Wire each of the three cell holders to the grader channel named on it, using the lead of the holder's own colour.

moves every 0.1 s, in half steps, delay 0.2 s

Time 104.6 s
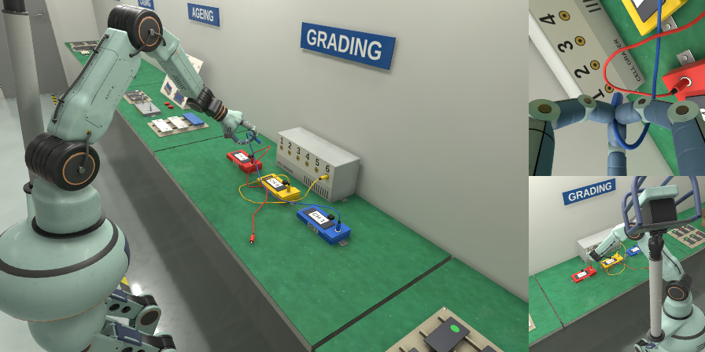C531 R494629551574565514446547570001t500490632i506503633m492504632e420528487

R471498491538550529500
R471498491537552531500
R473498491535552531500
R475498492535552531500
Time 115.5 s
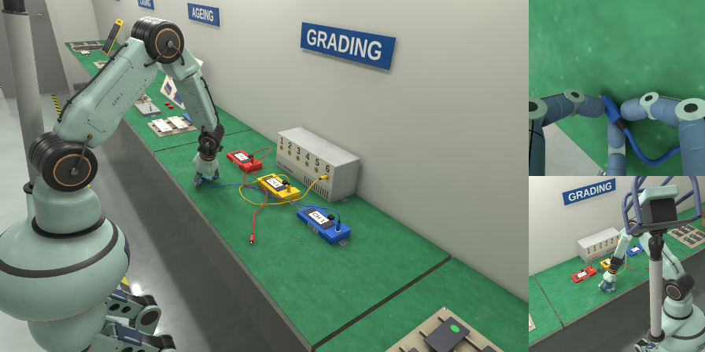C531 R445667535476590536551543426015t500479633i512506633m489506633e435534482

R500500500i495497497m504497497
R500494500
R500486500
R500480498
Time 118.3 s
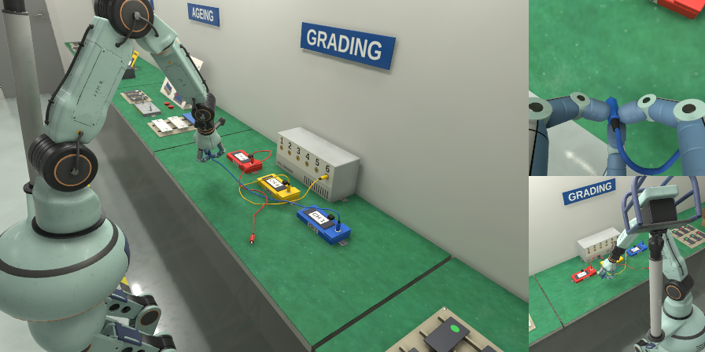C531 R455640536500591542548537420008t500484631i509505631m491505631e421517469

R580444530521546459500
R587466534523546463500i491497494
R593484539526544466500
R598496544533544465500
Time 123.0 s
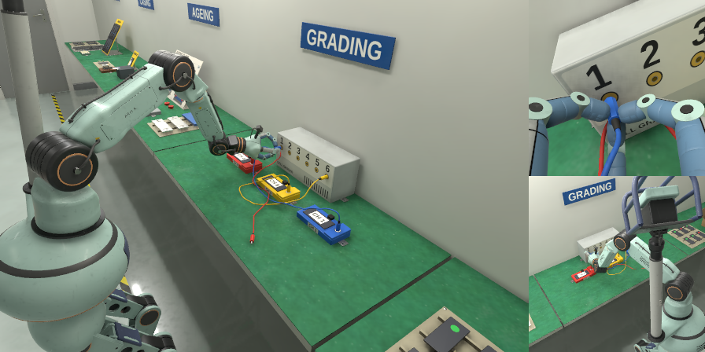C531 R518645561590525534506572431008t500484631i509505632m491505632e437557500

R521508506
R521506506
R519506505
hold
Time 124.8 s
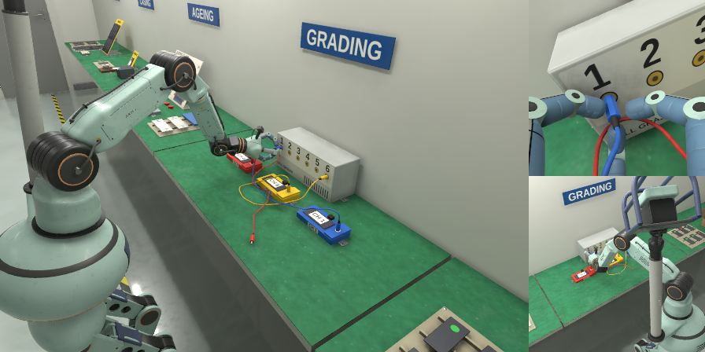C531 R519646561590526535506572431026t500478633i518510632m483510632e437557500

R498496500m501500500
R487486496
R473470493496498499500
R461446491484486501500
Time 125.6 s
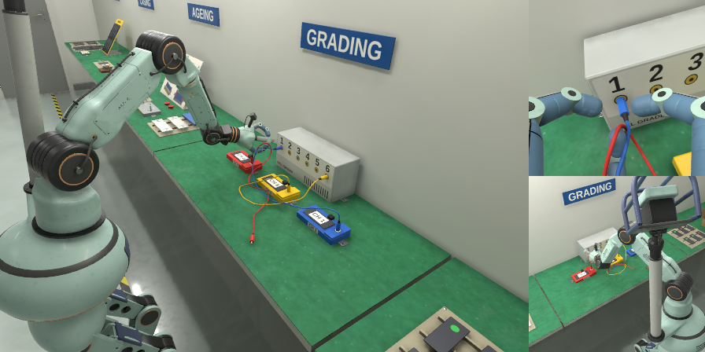C531 R509633559585532542516561422032t500476632i521512633m479512633e432543494

R489480411435460499500
R495492412436458497500
R497496414436456497500
R496496420436456495500
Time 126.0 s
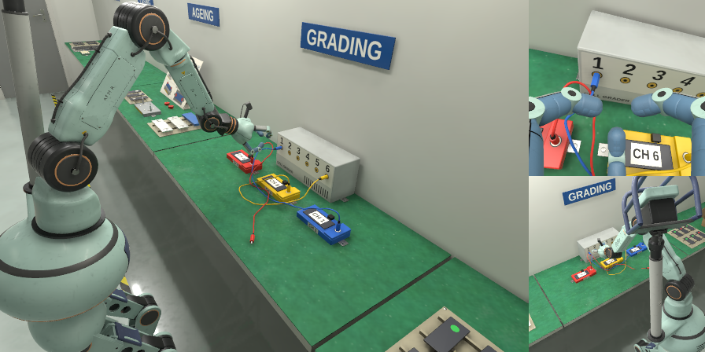C531 R505626541573551546542520411031t500476632i521512633m480511633e428525477

R496496422438454495500
R497498424442450496500
R498498429444452496500
R499498449458464499500
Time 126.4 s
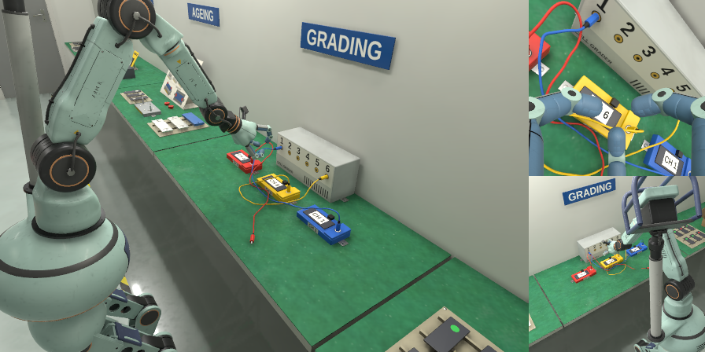C531 R504626524561568541569479431031t500476632i521512633m480511633e424517465

R499500469475476502500
R500502478484484501500
R500502478484484499500
R500500478484484499500
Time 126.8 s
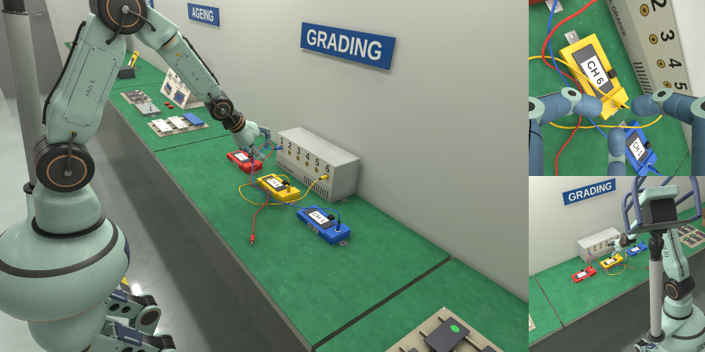C531 R503626514552578535583463458031t500476632i521512633m480511633e422514459

R502500478484484499500
R501500474480480500500
R499500459467468500500
R498500445457456503500
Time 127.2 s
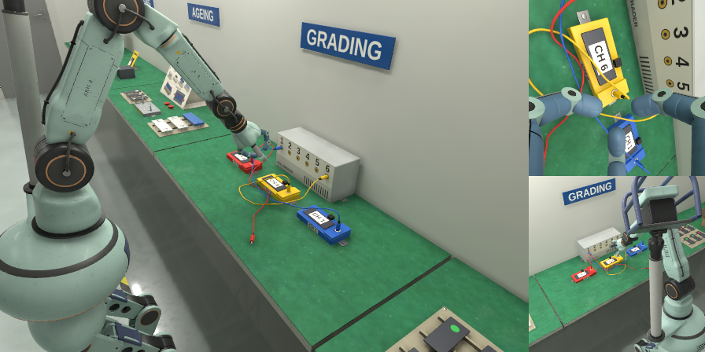C531 R503626509549581531587458475031t500476632i521512633m480511633e422513458

R497504435450448505500
R498508433448444509500
R498514433447442513500
R498518433449444515500
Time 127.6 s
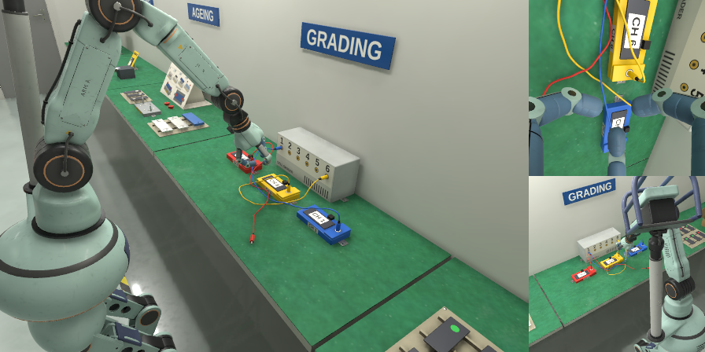C531 R502627497538591518589458519031t500476632i521512633m480511633e421512455

R497522435452444520500
R497528435451444526500
R499538439452446530500
R499548439453446534500
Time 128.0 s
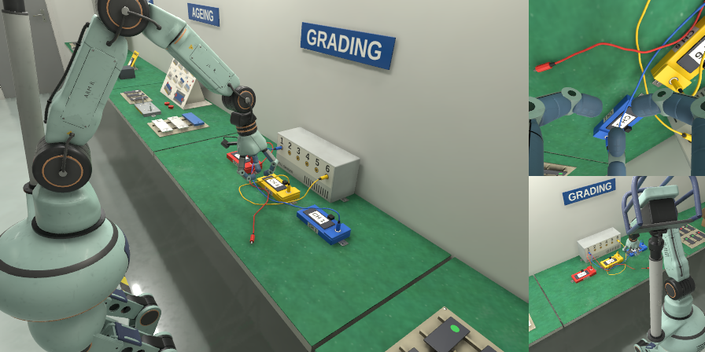C531 R501631481523597496573485566031t500476632i521512633m480511633e426514456

R498556441457450537500
R496562440458452541500
R497566449464460540500
R497568461471468536500
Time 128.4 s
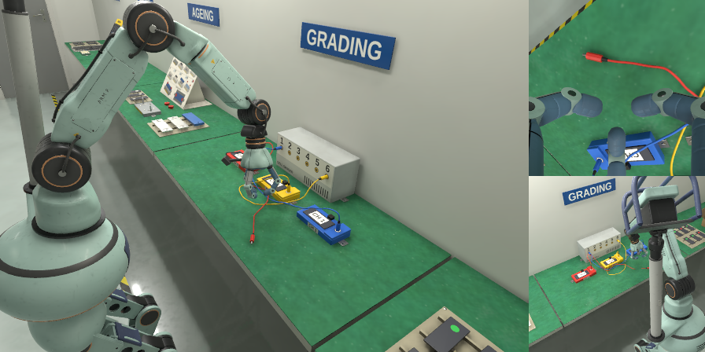C531 R500642467505595468540527587031t500476632i521512633m480511633e437523460

R496556475482480521500
R497544483492492509500
R499522492498498502500
hold
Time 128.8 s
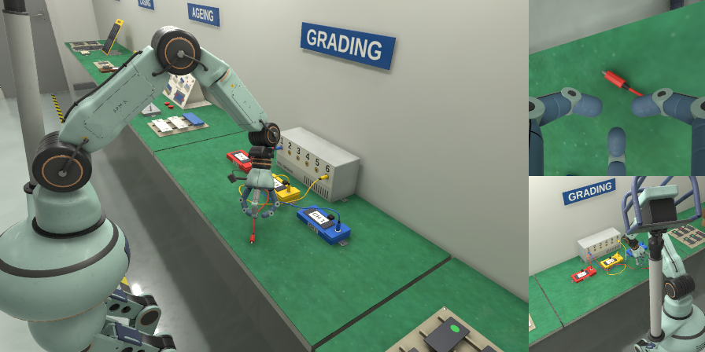C531 R499655459493587452514549586031t500476632i521512633m480511633e449536465

R500500502
hold
hold
hold
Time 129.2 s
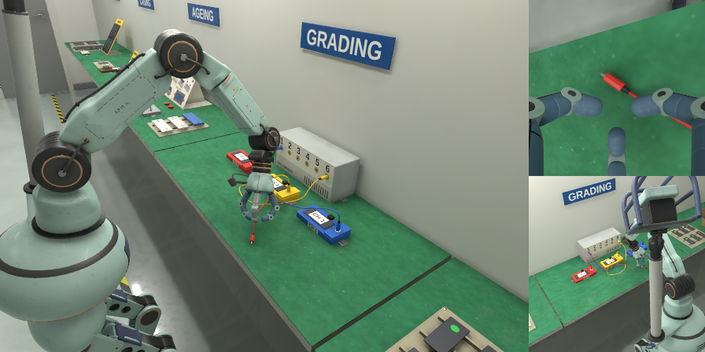C531 R499657458493587451513550586031t500476632i521512633m480511633e451538466

R495508493500498500500
R490518486500494500500
R489524480500492500500
R490528478500492500500
R491528482500492500500
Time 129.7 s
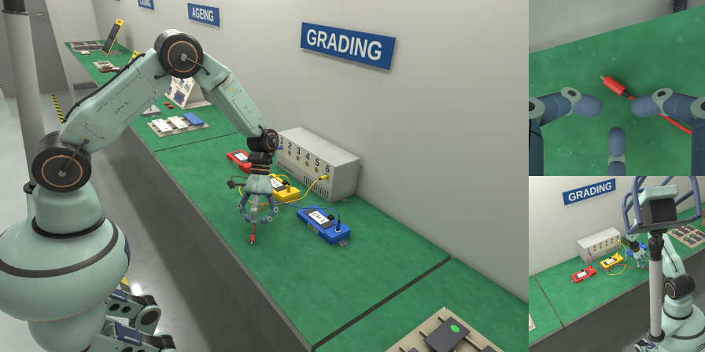C531 R498659457494587451512549586031t500476632i521512633m480511633e451538465

R495528485
R498524489
R499520494
R499516496
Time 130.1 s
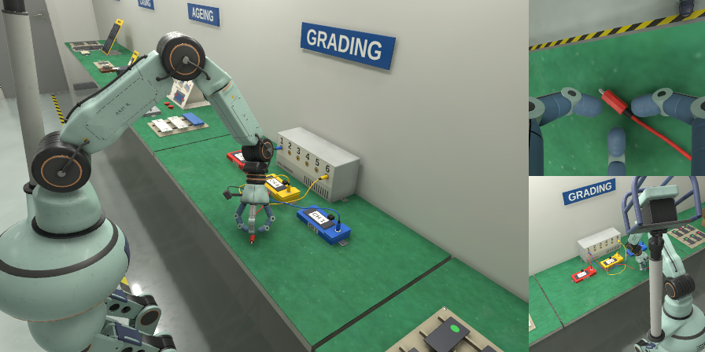C531 R496665453496587451507550587031t500476632i521512633m480511633e453540465

R498512498
hold
R498508498500500502500m500502501
hold
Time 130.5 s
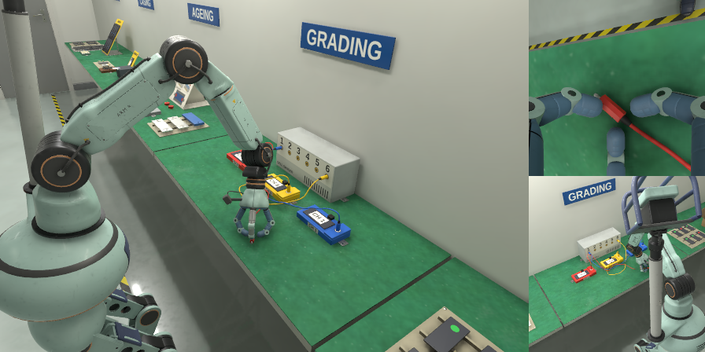C531 R496668452497587451507549587030t500476632i521510632m480510632e454542465

Ri500503502m500503502
Rt500505500i496500502m504501502
R499508496i496500501m504500501
Rt500505500m504500501
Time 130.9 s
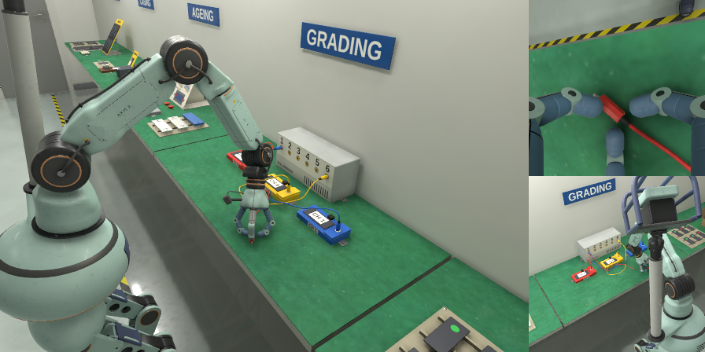C531 R496668452496587451507549587030t500476632i520510631m480510631e454542465

Rt500504500i496499501m504500501
Ri496499501m504500501
R499508496500502500500i496499501m504499501
Rt500503501i496499501m504499501
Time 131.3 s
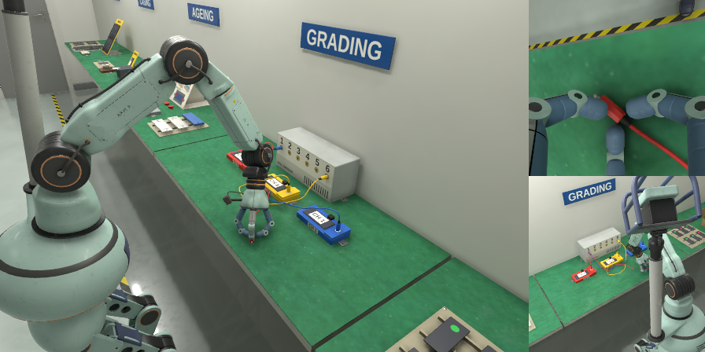C531 R496668452496587451507549587021t500482632i517508632m483508632e454542465

Rt500503501i496499500m504499500
R500508500i495498500m505499500
Rt500503501i495498500m500501500
Ri500501500
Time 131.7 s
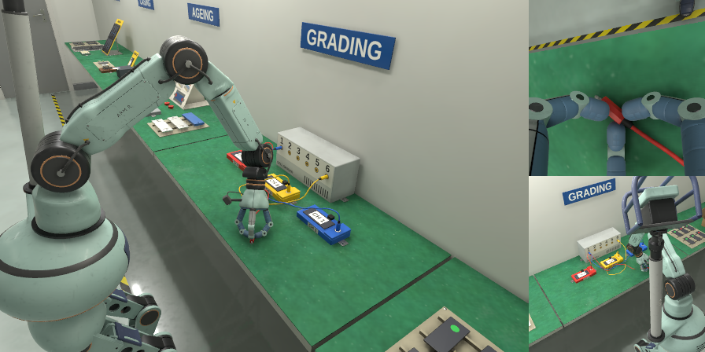C531 R496668452496587451507549587014t500483632i513507633m487507633e454542465

hold
Rt500499500i497499498m503499499
Rt500502499i493497496m506497497
R500508500i493496496
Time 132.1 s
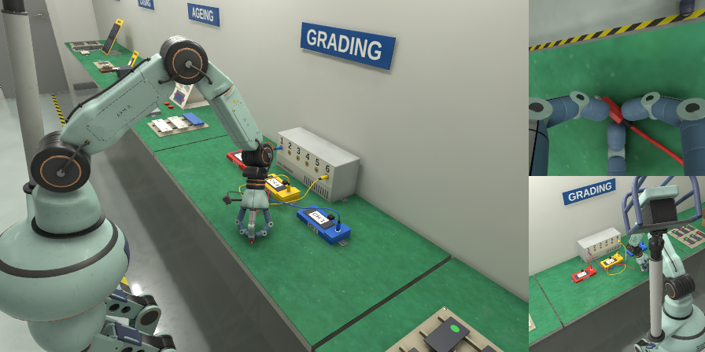C531 R496668452496587451507549587015t500483632i512507633m486507633e454542465

R500500498
R500492498
R500482500
R500478502
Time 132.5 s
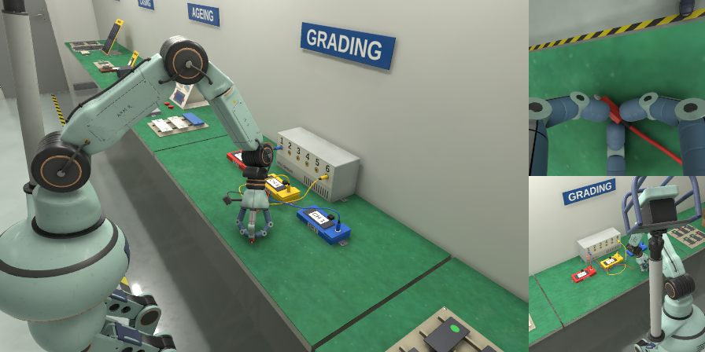C531 R496668452496587451507549587012t500484631i511505632m487506632e454542465

R500484502i494499497m506499497
hold
hold
Rm505500497
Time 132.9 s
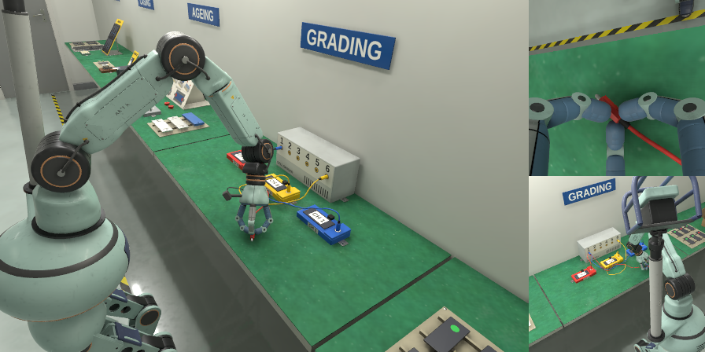C531 R496664452496587451507549587011t500485631i511505632m487505632e452539464

hold
R500494500t500502499i492498495m508498495
R500486502
R501480504i491498495
R501476506
R501472508m509498495
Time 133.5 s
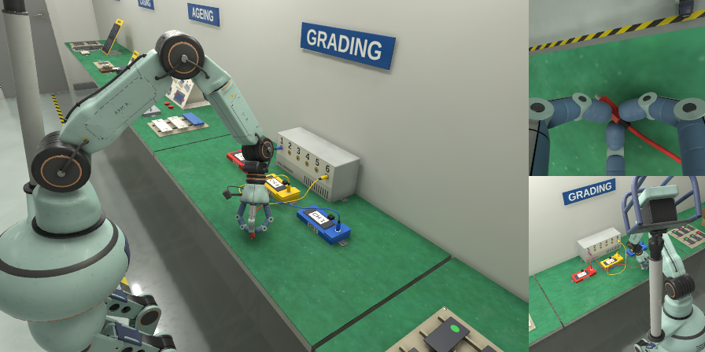C531 R496663452496587451507549587010t500486630i511505632m487505632e452538464

R501474508i494498496m506498496
R501484506i496498497
Rm505497497
hold
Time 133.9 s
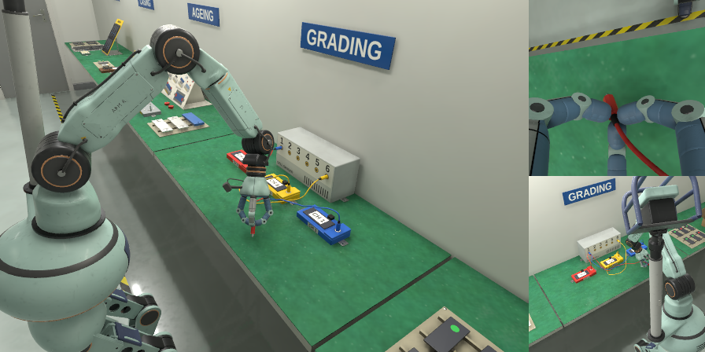C531 R496657454496587451508549587008t500485631i508505631m490506631e449535464

R500500500i496497497
R500496502498498500500t500503498
R502482511494492499500
R504464523490484498500
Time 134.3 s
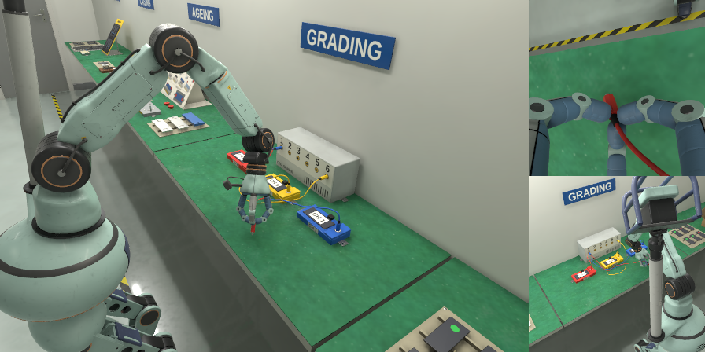C531 R496656454496587451507549587008t500485631i508505631m490506632e449535464

R508442536482470497500
R510426548476454496500m504496497
R511422555470446495500
R512428559467440494500m505496496
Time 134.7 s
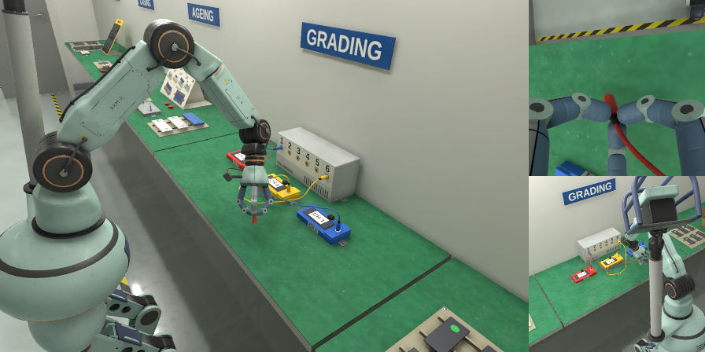C531 R498649458504583444497556583008t500485631i508505632m490506632e444532467

R513442565465438494500i496497497
R514458570465438492500t500504497i495496496m505495495
R515474574465438492500t500505497m506495495
R516488572467440492500t500506496i494495495
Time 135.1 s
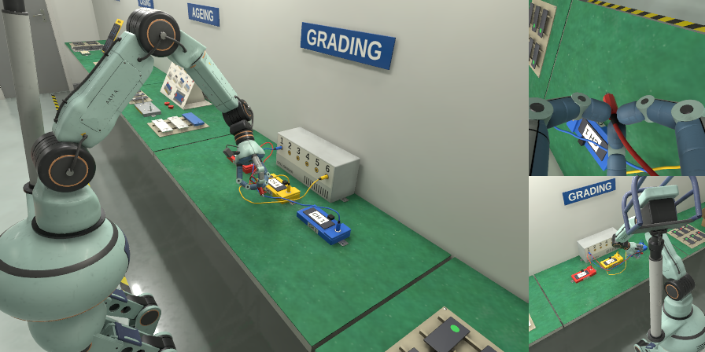C531 R501633471534568435469574560008t500485631i508505631m490506632e435528473

R518498570467438494500
R518500568467438494500
R525504567467438494500m506494495
R531504564467438492500
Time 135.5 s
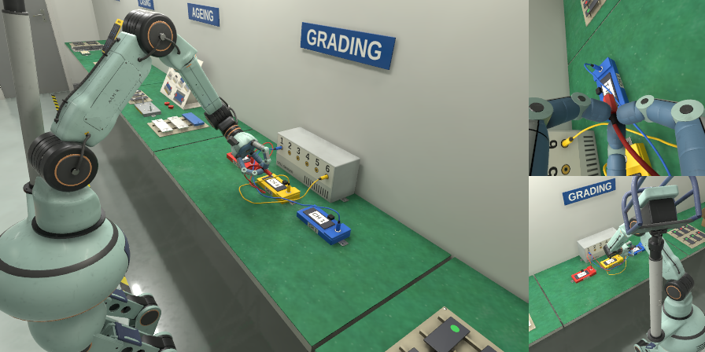C531 R505628487566549443454586520008t500485631i508504631m490505632e431530481

R538504562467438492500
R542502558468438494500
R551502556468438494500
R559504555467438494500
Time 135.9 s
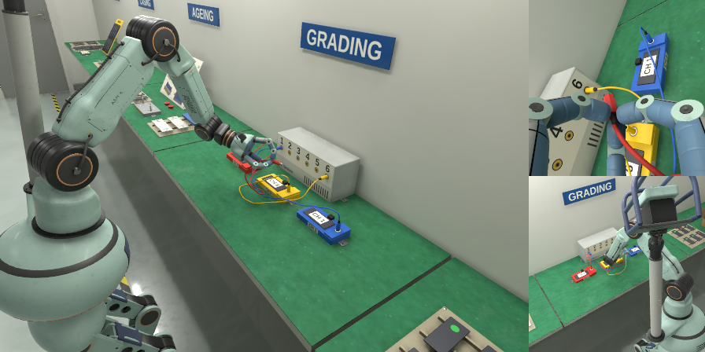C531 R512628502589533469460588476008t500485631i508504631m490505632e431534486

R569512559467436494500i495495496
R571522557468438494500
R554548538472448495500
R533568518478458496500
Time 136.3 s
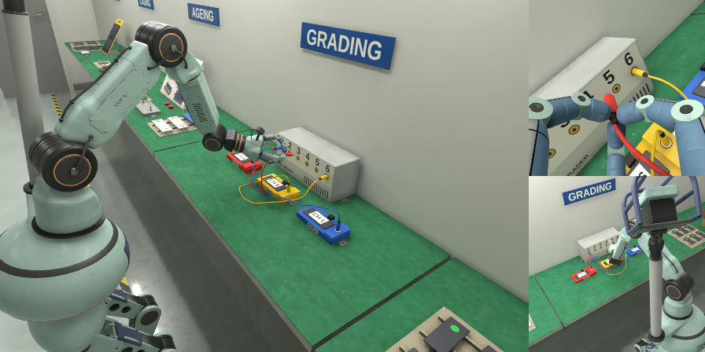C531 R525629517597525505483579441008t500485631i508504631m490505632e438537483

R517566505488474498500
R511550498496488499500
R505528497i497496497m504495496
Rt500505496i499497498m503496497
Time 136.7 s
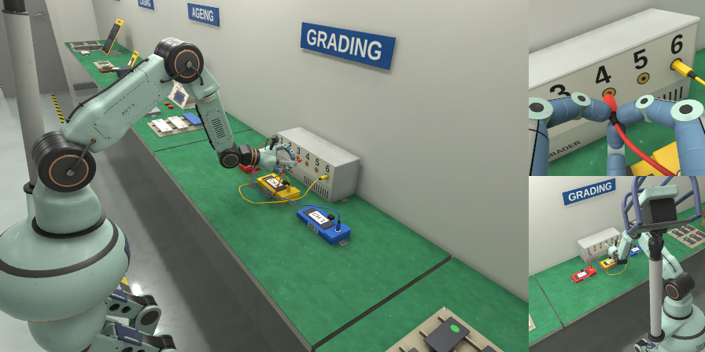C531 R533641524592525530506568427008t500485631i508504632m490505632e448547482

hold
hold
hold
hold
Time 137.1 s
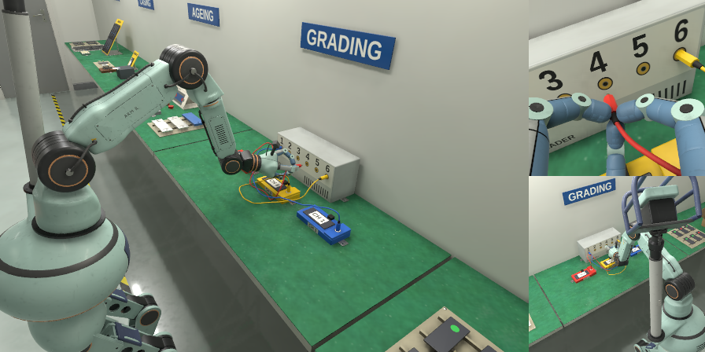C531 R533644523592525532507568427008t500486630i509504632m489505632e449550482

R506500503500500498500
R511500504503500496500
R513500504503500494500
R513500504503500494500
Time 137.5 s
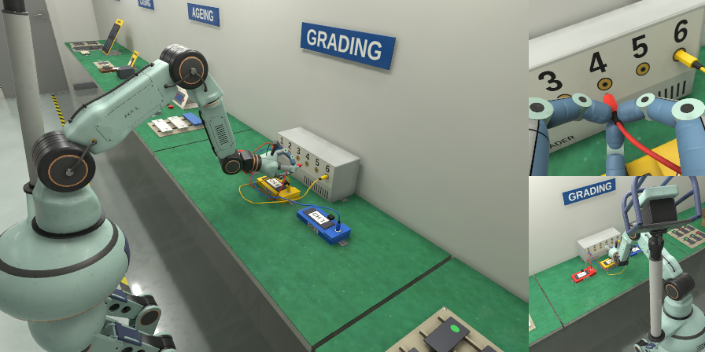C531 R534644523592524532507568427008t500486630i509504632m489504632e450550482

R511500506
R511500508
R509500508
R509500506t500503498i496498497
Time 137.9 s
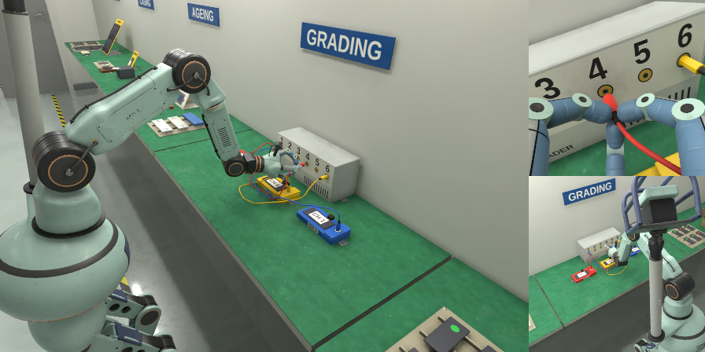C531 R537644525592521532509569428008t500486630i509504632m489504632e451553483

R509502504495504507500
R511504504492508513500t500503499i495497497m504497497
R511504506494506509500i494496495m505496496
R511502506t500503499i493495495m506496496
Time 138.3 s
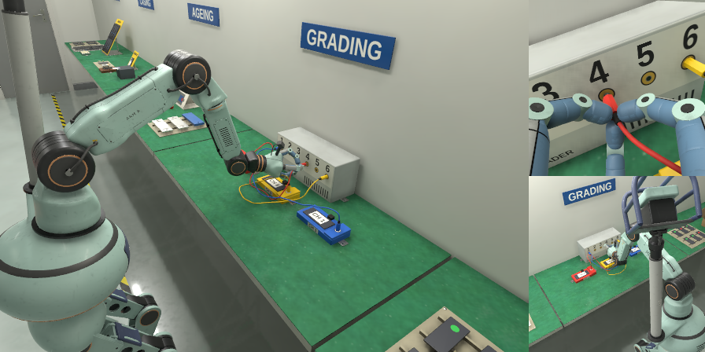C531 R538645525592523531507568427008t500487629i509504632m489504631e451553483

R511500506t500504499i492494494m507495495
hold
R509500506t500503499m507496495
hold
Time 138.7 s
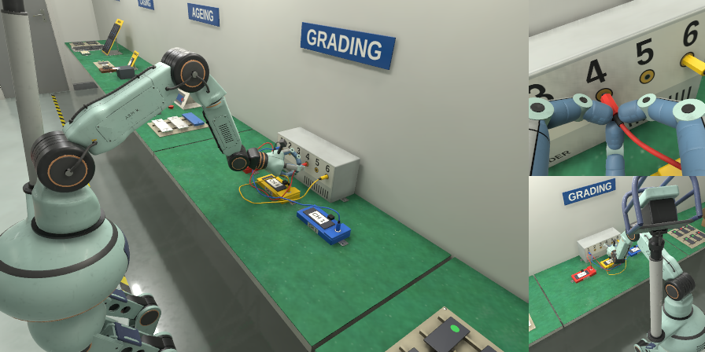C531 R539645526592528528503567425008t500487629i509505632m489504631e450552483

Rt500504499i490492492m509494494
R511500508t500507496i486490487m514492489
R515500509t500508496i485489486
R516500511m515491488
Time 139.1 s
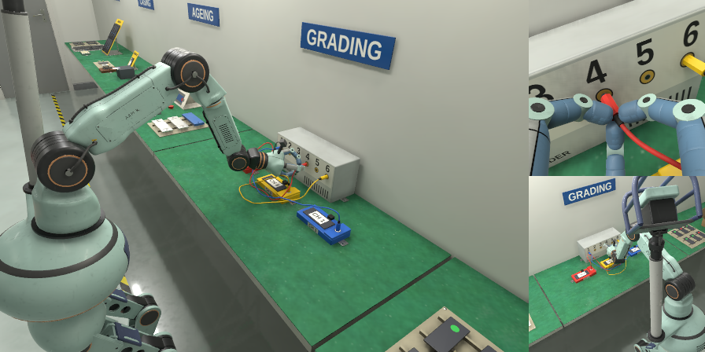C531 R539645526592528528503567425008t500487629i509505632m489505631e450552483

R518498511i484491487m516492488
R520498514
R518502511
R519500509
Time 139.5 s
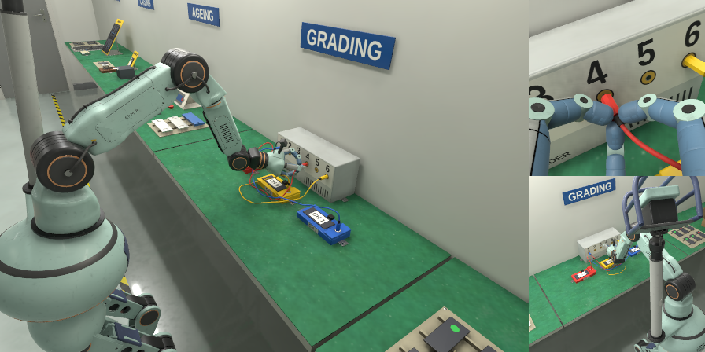C531 R540645527592527528503567425008t500487629i509505632m489505631e450552483

hold
hold
R508500503
R500500498
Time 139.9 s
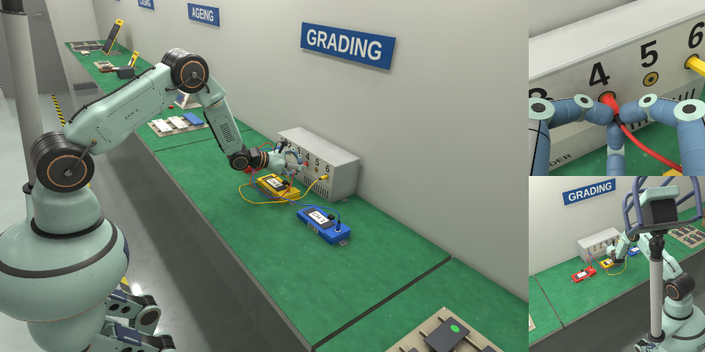C531 R540645527592528528503566425008t500488628i510506631m489505631e450553483

R498500498
hold
hold
Rt500506496i487493489m512494490
Rt500502499i495497497m505498497
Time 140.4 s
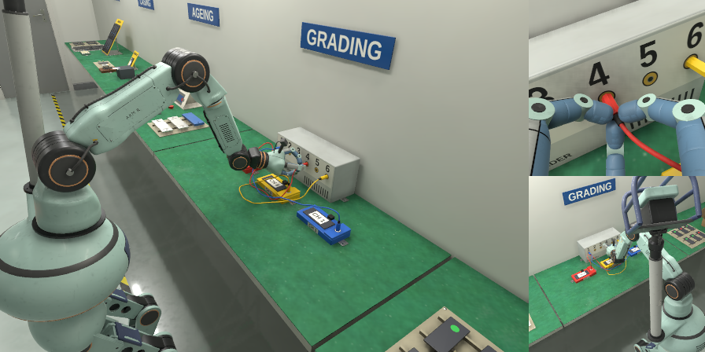C531 R540645527592527528503567425007t500487629i509505632m489504632e450552483

Rt500499500i501501500m499501500
Rt500497500i503502500m497502500
Rt500494500i505503500m495503500
Rt500483504i517510500m485510501
Rt500486502i515509500
Rt500490502
hold
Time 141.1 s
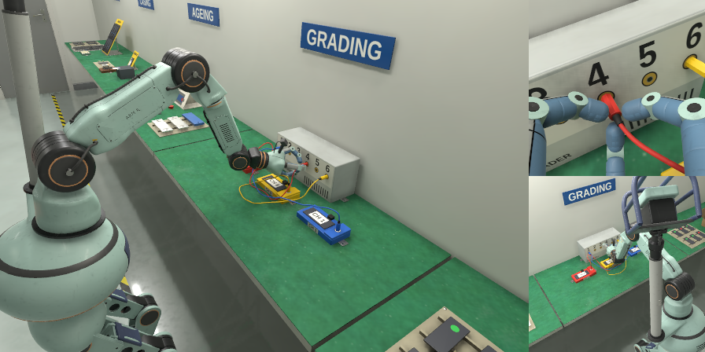C531 R540645526592527528503567425020t500480630i515508632m484508632e450552483

hold
R496498499
R482490499
R464476498
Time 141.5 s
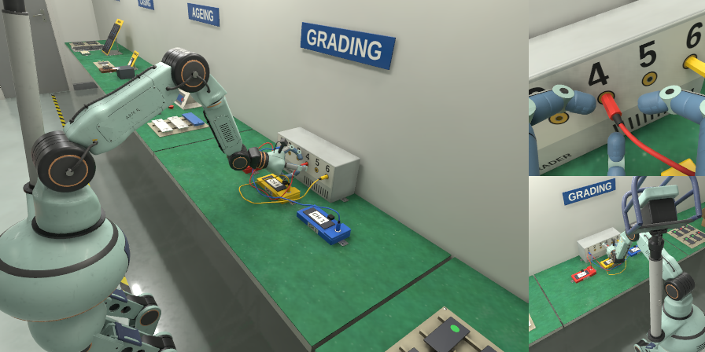C531 R540645526592527528503567425044t500470632i526515632m474515633e450552483

R447454499
R439432499
R453412492
R472400485
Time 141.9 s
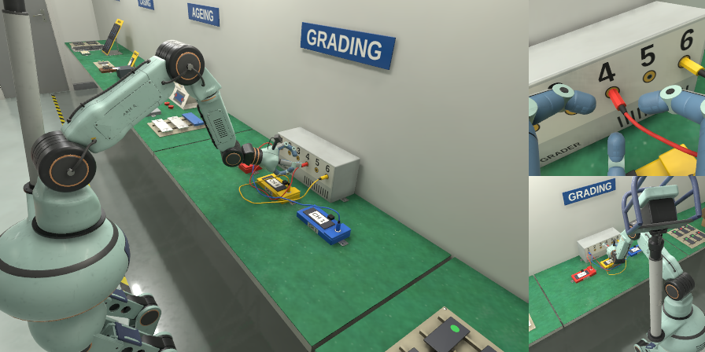C531 R533639526592527528503567426045t500470632i526515632m473515633e446545483

R488392476
R499390471
R506390468
R508394469
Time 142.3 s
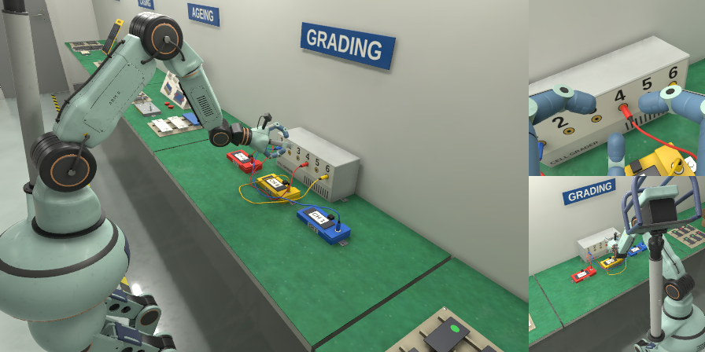C531 R525619523592527528503567426045t500470632i526515632m473515633e434528475

R510392467
R512396468
R511404470
R509412473
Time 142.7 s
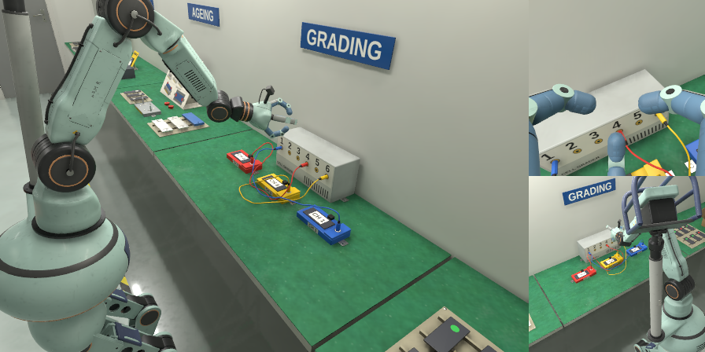C531 R527595516592528528503567425045t500470632i526515632m473515633e423515462

R508432479
R504452487
R503474492
hold
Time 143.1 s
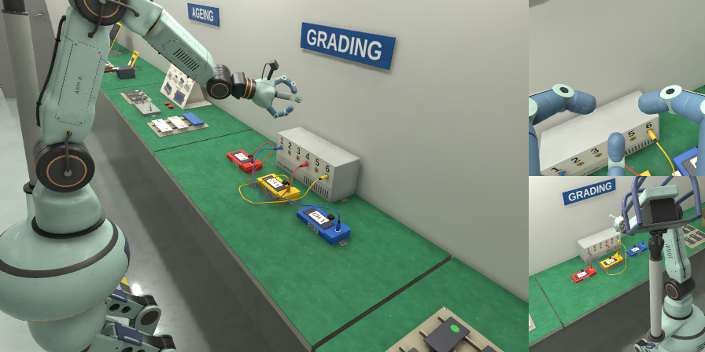C531 R528577510592527528503567425045t500470632i526515632m473515633e413508453

hold
hold
hold
hold
